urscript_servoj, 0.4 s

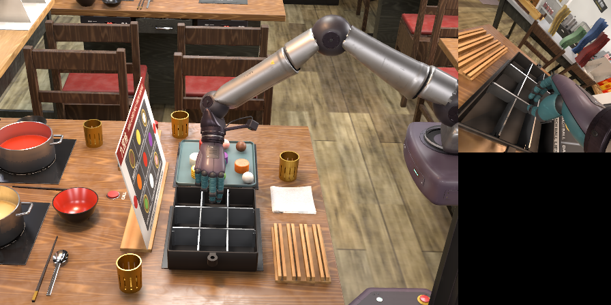R joints 14 67 9 61 -141 -65 59, 647 36 98, 3 12 -99, 1 99 12, 12, tips 15 33 124, 23 60 125, 7 61 125, -10 41 65, -22 40 58. Torso joints 699. Base. Camera 647 1340 1060, -2 -84 -54, -100 1 3
servoj([0.2467, 1.1666, 0.1517, 1.0575, -2.4535, -1.1430, 1.0308])
rq_move(224)
set_thumb([0.015, 0.033, 0.124])
set_index([0.023, 0.060, 0.125])
set_middle([0.007, 0.061, 0.125])
set_ring([-0.010, 0.041, 0.065])
set_little([-0.022, 0.040, 0.058])
set_torso([0.699])
set_base([0.000, 0.000, 0.0000])

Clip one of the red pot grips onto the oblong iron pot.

servoj([0.3290, 1.0115, 0.0877, 1.2359, -2.4064, -1.0534, 1.1141])
rq_move(140)
set_thumb([0.015, 0.018, 0.124])
set_index([0.023, 0.076, 0.125])
set_middle([0.006, 0.076, 0.125])
set_ring([-0.010, 0.040, 0.066])
set_little([-0.021, 0.040, 0.059])
